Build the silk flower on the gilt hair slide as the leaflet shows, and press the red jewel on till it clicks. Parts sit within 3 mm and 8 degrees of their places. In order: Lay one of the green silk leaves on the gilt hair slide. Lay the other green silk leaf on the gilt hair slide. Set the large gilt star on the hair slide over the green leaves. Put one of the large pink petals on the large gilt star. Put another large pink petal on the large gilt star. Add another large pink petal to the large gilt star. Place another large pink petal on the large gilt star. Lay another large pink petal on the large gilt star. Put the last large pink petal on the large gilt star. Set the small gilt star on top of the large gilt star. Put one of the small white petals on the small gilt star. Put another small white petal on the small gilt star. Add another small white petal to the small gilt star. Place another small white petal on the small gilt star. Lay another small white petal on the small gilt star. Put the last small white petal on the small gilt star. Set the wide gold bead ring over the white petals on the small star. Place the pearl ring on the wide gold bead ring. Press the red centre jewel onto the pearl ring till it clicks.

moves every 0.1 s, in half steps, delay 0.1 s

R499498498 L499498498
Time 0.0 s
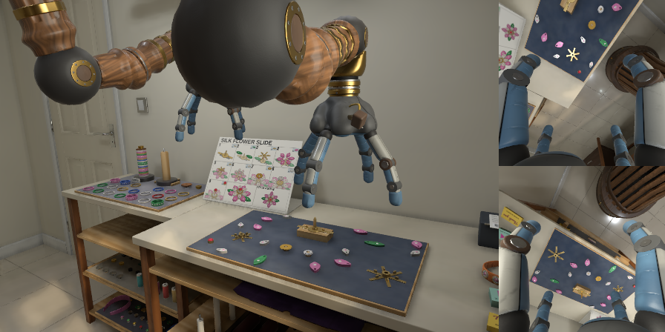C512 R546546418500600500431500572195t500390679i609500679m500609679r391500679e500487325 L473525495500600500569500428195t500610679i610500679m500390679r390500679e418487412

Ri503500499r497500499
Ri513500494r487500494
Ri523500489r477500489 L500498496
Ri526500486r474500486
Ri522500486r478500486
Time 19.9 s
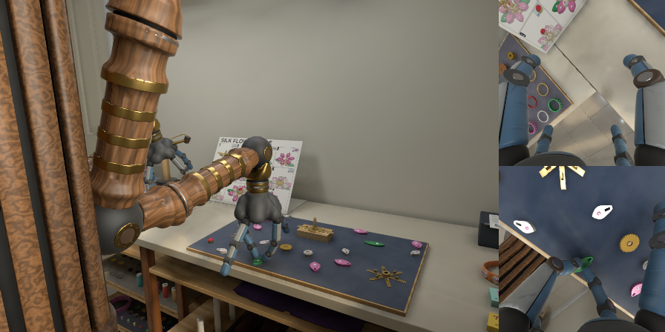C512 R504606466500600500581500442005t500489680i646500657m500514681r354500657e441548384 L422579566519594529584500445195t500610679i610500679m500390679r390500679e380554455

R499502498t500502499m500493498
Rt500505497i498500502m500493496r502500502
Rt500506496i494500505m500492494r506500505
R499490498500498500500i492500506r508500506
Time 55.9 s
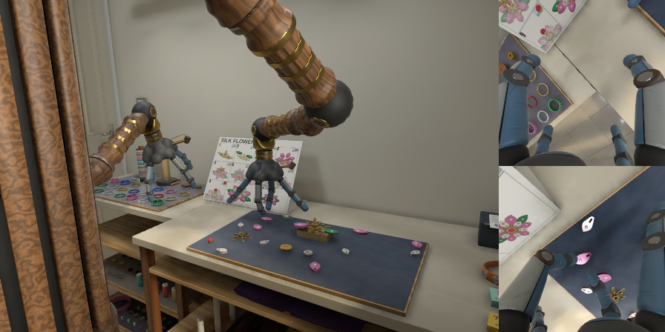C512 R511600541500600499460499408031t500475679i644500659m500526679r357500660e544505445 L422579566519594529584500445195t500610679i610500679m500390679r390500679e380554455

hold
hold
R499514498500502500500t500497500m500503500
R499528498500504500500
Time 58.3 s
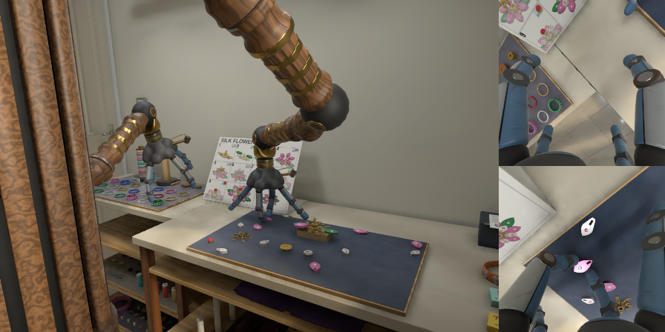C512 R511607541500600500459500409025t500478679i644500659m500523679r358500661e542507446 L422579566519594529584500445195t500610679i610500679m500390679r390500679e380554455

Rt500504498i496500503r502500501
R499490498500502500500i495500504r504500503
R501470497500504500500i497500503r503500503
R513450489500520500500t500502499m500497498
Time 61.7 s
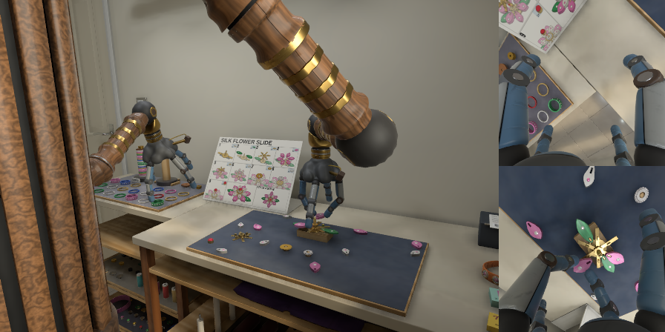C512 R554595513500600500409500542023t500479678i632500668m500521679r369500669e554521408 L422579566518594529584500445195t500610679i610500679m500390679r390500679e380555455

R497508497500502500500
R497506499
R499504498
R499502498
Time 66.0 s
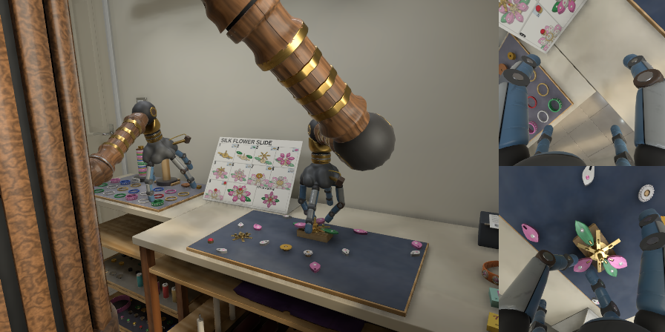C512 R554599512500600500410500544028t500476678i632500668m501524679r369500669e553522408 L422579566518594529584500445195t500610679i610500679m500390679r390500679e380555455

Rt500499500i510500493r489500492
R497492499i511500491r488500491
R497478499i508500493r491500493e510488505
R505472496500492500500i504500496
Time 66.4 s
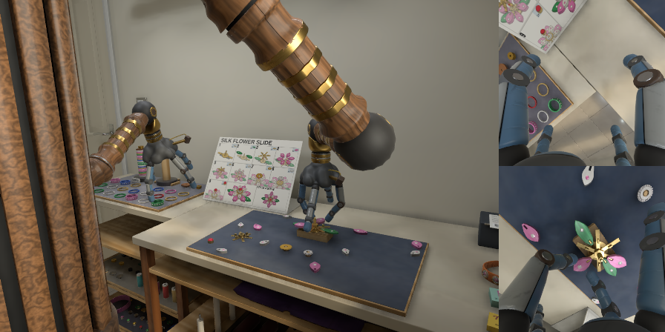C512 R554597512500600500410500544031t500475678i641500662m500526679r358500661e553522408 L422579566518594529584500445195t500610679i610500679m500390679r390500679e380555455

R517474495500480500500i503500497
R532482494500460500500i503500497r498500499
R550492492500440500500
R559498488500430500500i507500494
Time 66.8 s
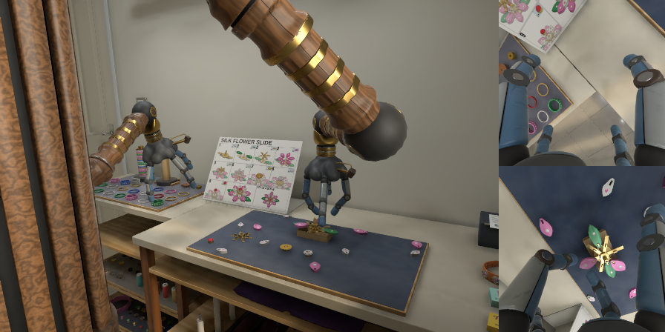C512 R559593512500600500402500521031t500475678i639500664m500526679r354500658e558517408 L422579566519594529584500445195t500610679i610500679m500390679r390500679e380554455

R562498489500426500500
R562498489500426500500r499500499
R561500487500428500500
R555508489500428500500e525464505
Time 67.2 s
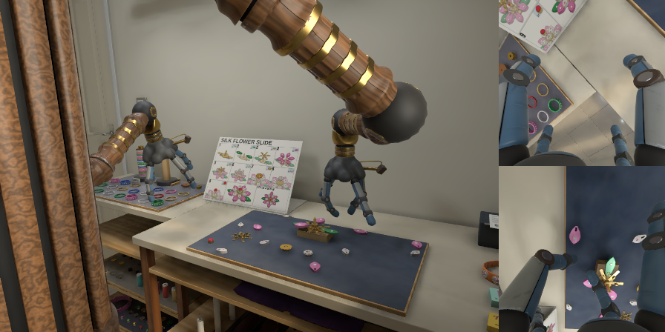C512 R575593509500600499409500458031t500475678i645500658m500526679r355500659e567507406 L422579566518594529584500445195t500610679i610500679m500390679r390500679e380554455

R549516491500430500500e519468508
R538524494502444499500e507482510
R522528495502464499500
R507522496500482500500
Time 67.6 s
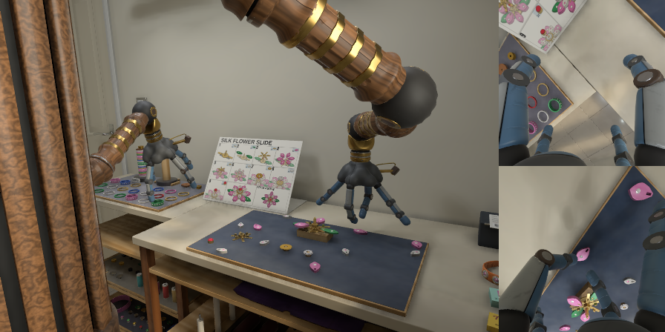C512 R584598508500600500433500425031t500475678i646500658m500526679r355500659e569502407 L422579566518594529584500445195t500610679i610500679m500390679r390500679e380554455

R499508498500494500500
hold
hold
hold
R497500499t500499500m500501500
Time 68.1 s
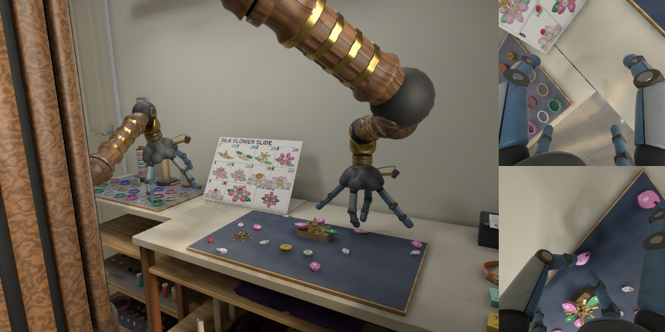C512 R585600508500600500437500422031t500475678i646500658m500526679r355500659e569503408 L422579566518594529584500445195t500610679i610500679m500390679r390500679e380554454

R497514499t500497500m500502500
R497526499
R497526499
R497520499
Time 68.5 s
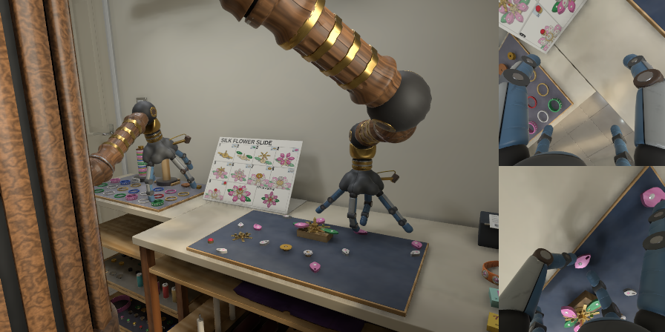C512 R584604508500600500437499422035t500472678i646500658m500527679r355500659e568504409 L422579566518594529584500445195t500610679i610500679m500390679r390500679e380554454

R497512499
R497506499
hold
hold
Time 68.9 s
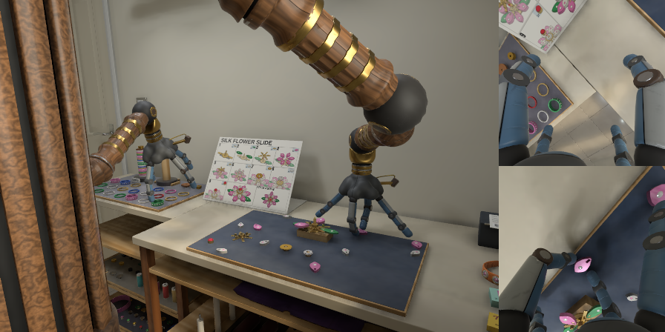C512 R584607508500600500437500422036t500472678i646500658m500527679r355500659e566505410 L422579566518594529584500445195t500610679i610500679m500390679r390500679e380554454

hold
Rt500504500m500495500
hold
Rt500499500
Rm500495500
R497500499500502500500t500503499i499500500m500497499r499500499
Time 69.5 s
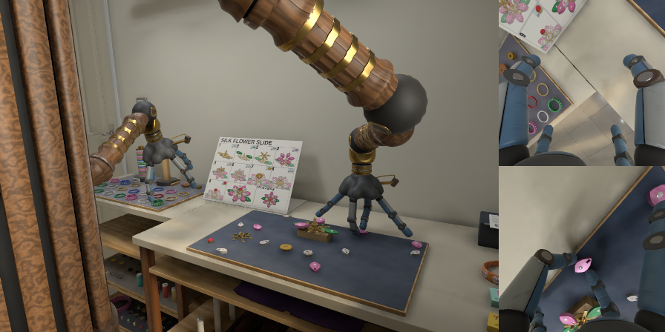C512 R584607508500600500437500422031t500473679i646500658m500523679r355500659e566505410 L422579566518594529584500445195t500610679i610500679m500390679r390500679e380554454

Rt500506498i496500503m500495497r503500502
R499490498i494500505r505500505
R497472499t500504499i495500504r506500505
R485452500500506500500r503500503
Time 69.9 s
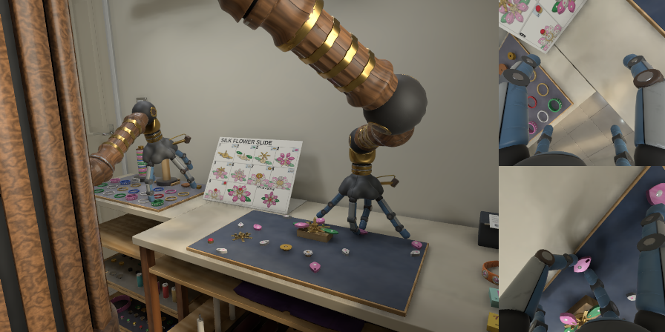C512 R584606508500600500436500423023t500476678i637500665m500519677r361500664e567505409 L422579566518594529584500445195t500610679i610500679m500390679r390500679e380554455

R463438503500514500500i499500500r504500503
R440442509500520500500r503500502
R418462511500526500500m500497499e496504508
R404480514498528501500i504500497
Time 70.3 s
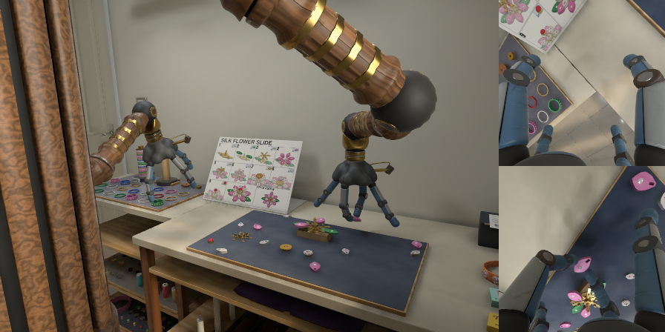C512 R577595509500600500429500429023t500477678i631500669m500520677r366500668e568504406 L422579566518594529584500445195t500610679i610500679m500390679r390500679e380554454

R402492514498526501500
R404500514498526501500
R407502513500526500500
R421504508501522502500
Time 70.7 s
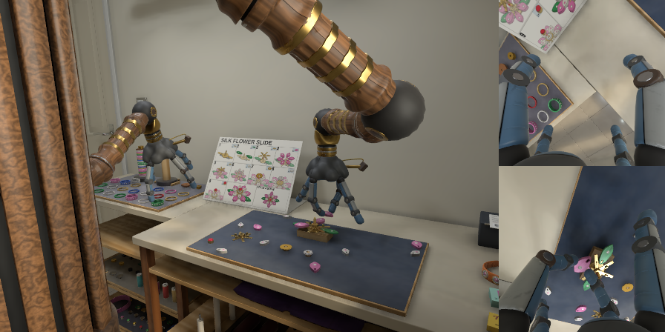C512 R556593512501600500416500446023t500477678i631500670m500520677r370500670e564509409 L422579566518594529584500445195t500610679i610500679m500390679r390500679e380554455

R445508505501514502500
R470510503500508500500
R488504502
hold
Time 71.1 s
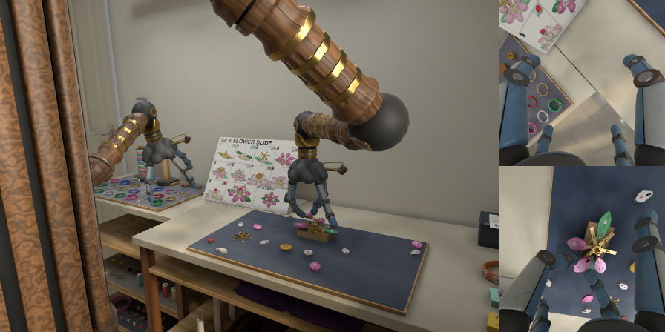C512 R543595514501600500410500457023t500477678i631500669m500520677r370500670e559514411 L422579566518594529584500445195t500610679i610500679m500390679r390500679e380554455

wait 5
Rt500503499
hold
R499502496
R499508496500502500500
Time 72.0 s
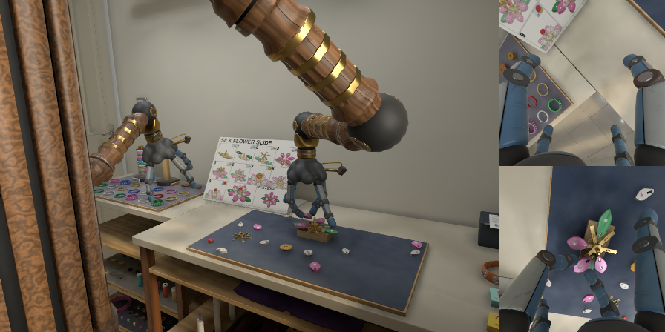C512 R543595514500600500410500457023t500478678i631500669m500520677r370500670e559514411 L422579566518594529584500445195t500610679i610500679m500390679r390500679e380554455

R499508496
R499506498
R499504498
R497504499
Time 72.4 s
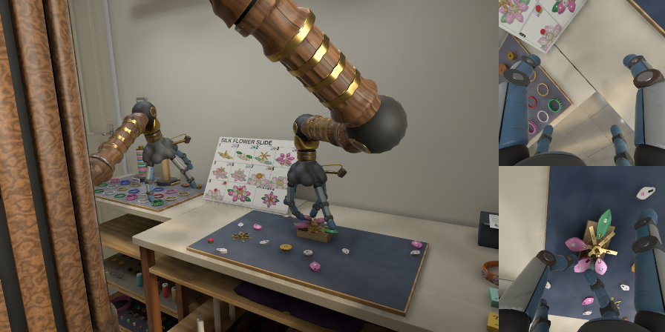C512 R543597513500600500409500458023t500478678i631500669m500520677r370500670e559515411 L422579566518594529584500445195t500610679i610500679m500390679r390500679e380554455

R499504498
R499504498
R499504498
hold
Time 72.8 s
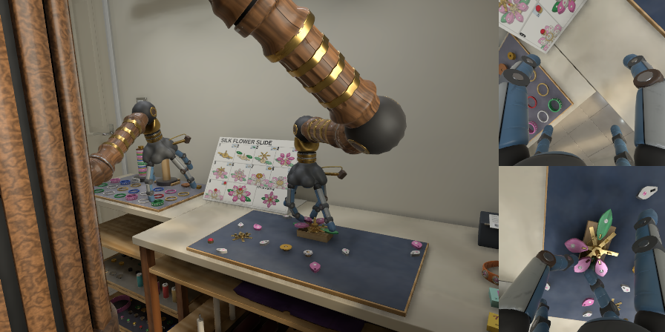C512 R543598513500600500409500458023t500478678i631500669m500520677r370500670e558515411 L422579566518594529584500445195t500610679i610500679m500390679r390500679e380554455

R497500499
hold
hold
hold
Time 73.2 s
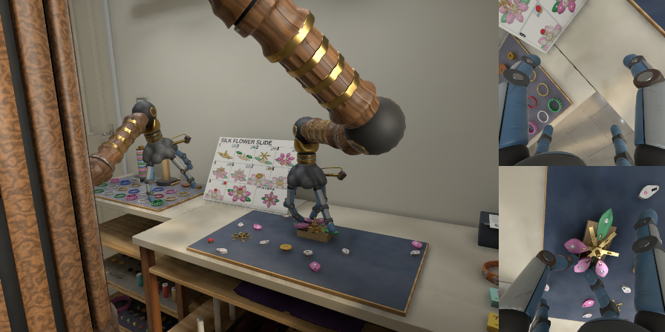C512 R543599513500600500409500458023t500478678i632500669m500520677r370500670e558515411 L422579566518594529584500445195t500610679i610500679m500390679r390500679e380554455

Rt500501499i502500499m500498499r497500498
Rt500501500i501500500m500499500r499500500
Rt500499500m500501500
Rt500498500m500502500
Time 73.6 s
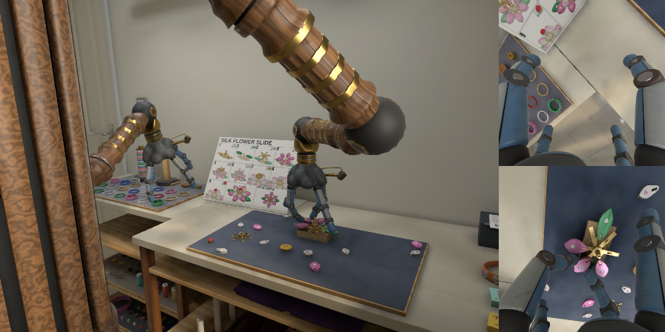C512 R543599513500600500409500458024t500477678i632500669m500520678r369500670e558515411 L422579566518594529584500445195t500610679i610500679m500390679r390500679e380554455

R499494498r501500501
R499482498r500500501
R499468492500504500500i506500495m500502500r494500496
R498458480500510500500i510500492m500503501r491500493
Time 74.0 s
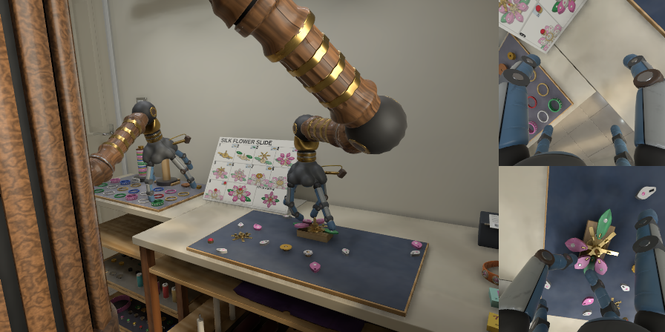C512 R543595513500600500409500459027t500475678i632500669m500522677r368500669e559514410 L422579566519594529584500445195t500610679i610500679m500390679r390500679e380554455

R495460458500520500500t500500501i510500492r489500492
R493474425498534501500i508500493m500502501r491500492e502520434
R492488404498542501500t500499501r492500493
R492496396498542501500i505500496r494500495
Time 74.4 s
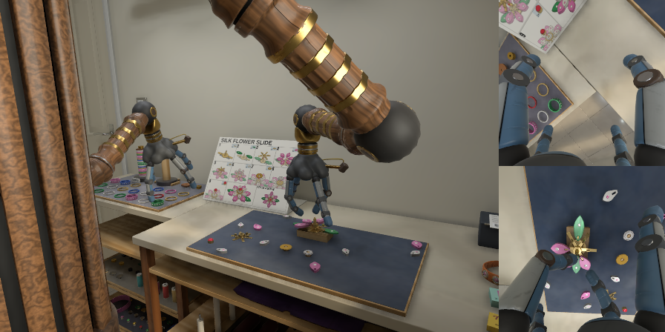C512 R542589501500600500403501478030t500475679i636500666m500524678r359500662e560517401 L422579566519594529584500445195t500610679i610500679m500390679r390500679e380554455

R492500396498544501500
R492502396498544501500
R490502396498542501500i505500496e479518406
R491506398496544501500i505500496m500501500e496494409
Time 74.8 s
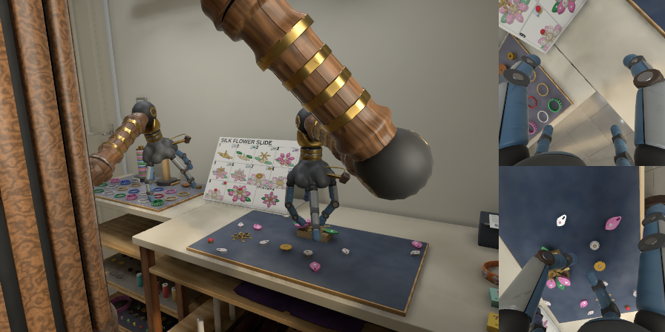C512 R541589475501600502401500515031t500474679i640500663m500525678r354500658e553526371 L422579566519594529584500445195t500610679i610500679m500390679r390500679e380555455

R492516402496544501500i505500496e509476415
R492534410496540501500i504500496e494486420
R495546430497534503500e476506436
R494546462499520503500e475512468
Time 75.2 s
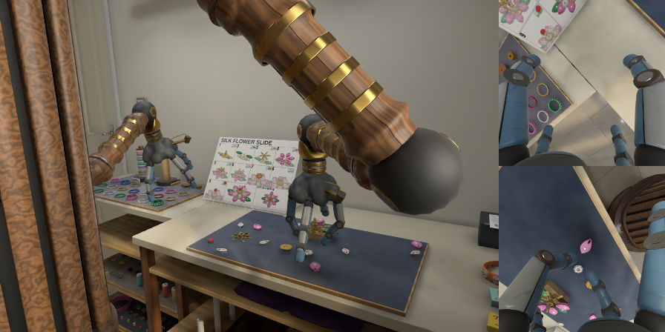C512 R540594458500600501409500542031t500474679i645500659m500525678r354500658e552524356 L422579566519594529584500445195t500610679i610500679m500390679r390500679e380554455

R495534485498508501500
hold
R498502501
hold
